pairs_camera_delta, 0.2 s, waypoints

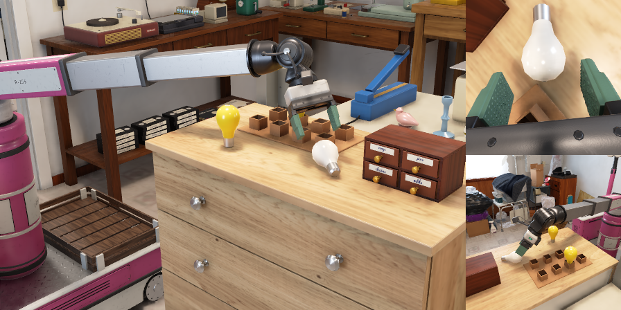R 193 -61 1435, 27 94 -19, -96 24 -14, 76. Camera 574, -3 -92 -38

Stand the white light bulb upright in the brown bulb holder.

position x=+3 y=+9 z=-1 rotation rx=-0.1 ry=+0.1 rz=-0.1
